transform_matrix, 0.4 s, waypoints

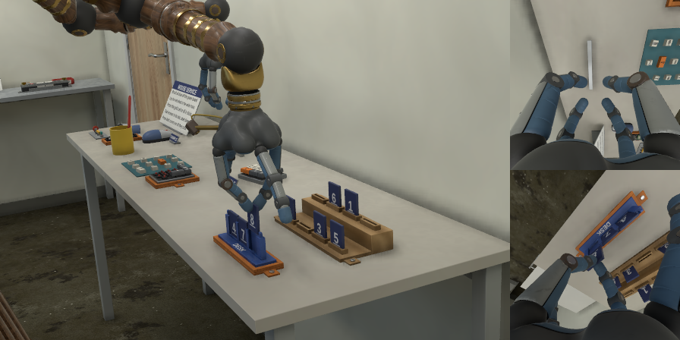R 594 -380 120, 1 1 -100, 97 24 1, 0, tips 0 -8 178, 141 0 160, 0 9 178, -140 0 161. L 677 532 163, 0 0 -100, -56 -83 0, 48, tips 0 34 179, 33 0 179, 0 -34 179, -33 0 179. Camera 398 -1579 514, 16 95 -26, 98 -19 -7
right matrix: -0.235 0.972 0.006 0.594 0.972 0.235 0.011 -0.380 0.009 0.008 -1.000 0.120; gripper: 0.000; thumb: 0.000 -0.008 0.178; index: 0.141 0.000 0.160; middle: 0.000 0.009 0.178; ring: -0.140 0.000 0.161
left matrix: 0.828 -0.561 -0.001 0.677 -0.561 -0.828 -0.002 0.532 0.000 0.003 -1.000 0.163; gripper: 0.048; thumb: 0.000 0.034 0.179; index: 0.033 0.000 0.179; middle: 0.000 -0.034 0.179; ring: -0.033 0.000 0.179

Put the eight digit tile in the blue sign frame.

right matrix: -0.235 0.972 0.006 0.594 0.972 0.235 0.010 -0.380 0.008 0.008 -1.000 0.110; thumb: 0.000 0.022 0.155; index: 0.140 0.000 0.160; middle: 0.000 -0.033 0.140
left index: 0.034 0.000 0.179; ring: -0.034 0.000 0.179
